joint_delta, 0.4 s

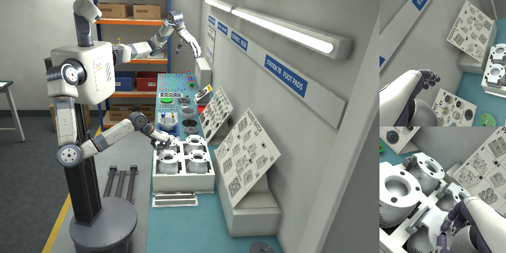R joints 17 31 -38 120 24 -72 20, 472 -95 187, 5 3 -100, 87 49 6, 0, tips 17 34 106, 19 56 108, 6 43 71, -10 41 63, -21 39 57. L joints 80 72 -38 111 92 -95 15, 470 343 572, 0 0 -100, -93 38 0, 96, tips 15 21 118, 21 -114 119, 4 -115 121, -13 -115 117, -28 -113 96. Torso joints 862. Base. Camera 858 -1173 929, -20 86 -47, 97 24 4

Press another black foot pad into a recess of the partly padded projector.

R487492488471482525495499t500501499i500498499r500500500l500500500 Lt500500500i500499499m500499499r500501500l500500500 B500500500
